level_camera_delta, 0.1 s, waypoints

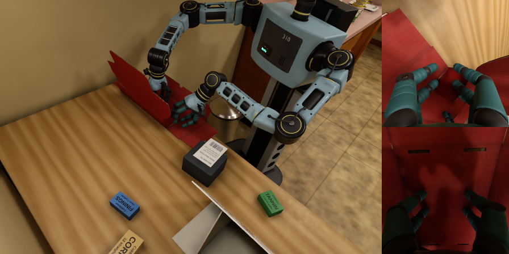R -72 744 915, 0 100 0, 71 0 70, 68, tips 19 -42 131, 19 42 131, -19 42 131, -19 -42 131. L 34 701 749, -54 83 -14, -82 -56 -13, 27, tips 18 22 131, 19 -22 131, -19 -22 131, -19 22 131. Base. Camera 1541, 8 70 71, 99 -11 0

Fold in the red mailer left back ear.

R500509501501500500498t500501500i500499500m500500500r500494500 L482504514496494502500t500501500i500500500m500500500r500501499 B500500500
